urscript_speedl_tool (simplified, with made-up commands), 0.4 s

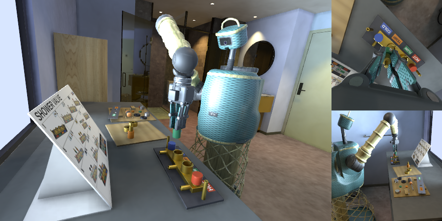R 63 201 591, 0 100 1, 70 1 -71, 16. Base. Camera 364, 2 25 97, 100 -9 0

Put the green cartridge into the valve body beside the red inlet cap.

speedl(in_tool([-0.072, 0.189, 0.048, -0.01, 0.00, -0.06]), a=5)
rq_move(236)
set_base([0.000, 0.000, 0.000])
